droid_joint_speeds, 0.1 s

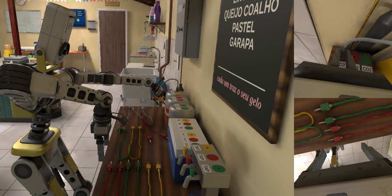R joints -30 121 24 126 108 -67 47, 342 -292 102, 0 0 -100, 0 -100 0, 110. L joints 73 50 -74 42 98 -28 -20, 699 504 83, 84 0 -55, 1 -100 0, 17. Torso joints 410. Base. Camera 489 -1087 553, 2 96 -28, 100 -1 2

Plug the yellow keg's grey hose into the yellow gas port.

[0.01, 0.00, 0.00, 0.01, 0.00, -0.01, 0.01, 0.00, -0.14, 0.18, 0.01, 0.32, -0.03, 0.26, 0.10, 1.00, -0.001, 0.000, 0.000, 0.00]
